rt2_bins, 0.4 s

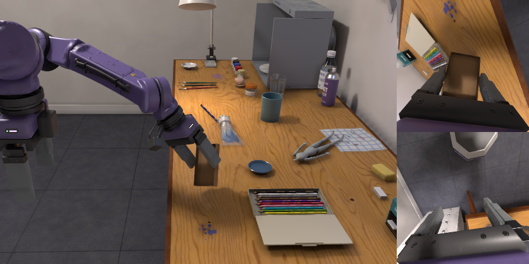R 440 -196 227, 0 0 -100, 0 100 0, 94. L 738 68 94, 56 -4 -83, -60 66 -44, 77. Camera 681 -756 591, 5 89 -45, 100 -4 2

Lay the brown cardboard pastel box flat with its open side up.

0 128 128 128 128 128 128 0 125 114 125 92 151 165 49
